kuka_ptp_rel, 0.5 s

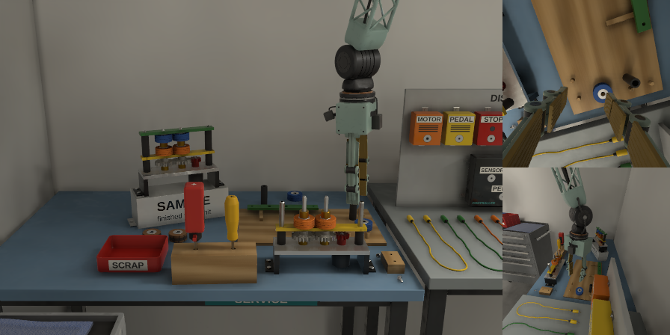R joints 3 54 104 -4 26 -35, 782 -51 101, -6 -2 -100, 57 -82 -1, 69. Torso joints 328. Camera -236 840 563, 84 -47 -29, -49 -87 0

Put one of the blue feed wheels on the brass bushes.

PTP_REL {A1 3.41, A2 3.40, A3 -1.19, A4 3.78, A5 -4.15, A6 -3.00}
